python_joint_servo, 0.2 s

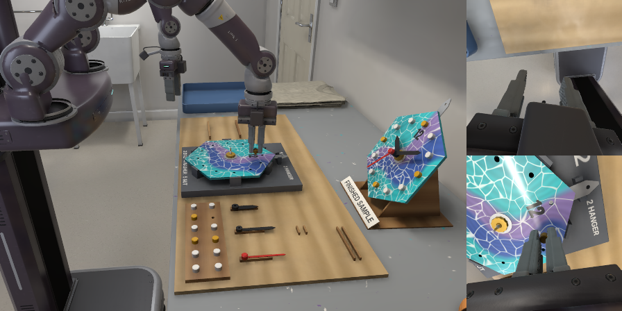R joints -9 45 20 71 0 45 111, 537 -112 97, -1 -1 -100, 98 -20 -1, 12. L joints 14 5 36 121 -1 18 -30, 314 252 130, 0 0 -100, -29 -96 0, 51. Torso joints 722. Base. Camera 379 -992 530, 10 88 -46, 99 -11 0
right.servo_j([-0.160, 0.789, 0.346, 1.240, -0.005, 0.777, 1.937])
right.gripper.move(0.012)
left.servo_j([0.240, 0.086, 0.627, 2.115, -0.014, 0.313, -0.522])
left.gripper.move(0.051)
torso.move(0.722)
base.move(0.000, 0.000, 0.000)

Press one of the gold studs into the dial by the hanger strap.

right.servo_j([-0.212, 0.892, 0.293, 1.120, 0.004, 0.840, 1.982])
right.gripper.move(0.000)
left.servo_j([0.240, 0.085, 0.627, 2.116, -0.012, 0.313, -0.524])
